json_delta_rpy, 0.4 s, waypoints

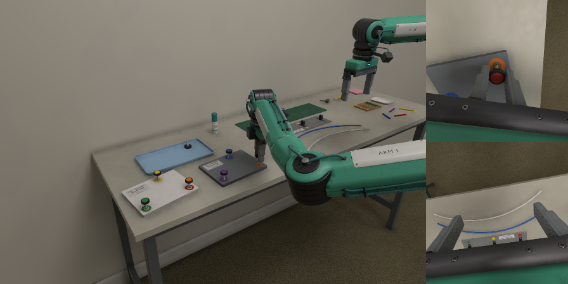R 575 56 241, 0 0 -100, 0 100 0, 110. L 680 388 48, 0 0 -100, -95 32 0, 24. Camera -41 1001 590, 77 -45 -46, -52 -85 -3

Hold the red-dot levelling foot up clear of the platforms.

{"right": {"position": {"x": 0.1, "y": -0.2, "z": -0.1}, "rotation": {"roll": 0.0, "pitch": -0.1, "yaw": 0.0}}, "left": {"position": {"x": 0.2, "y": 0.0, "z": 2.0}, "rotation": {"roll": 0.0, "pitch": 0.3, "yaw": 51.6}, "grip": 0.17}}
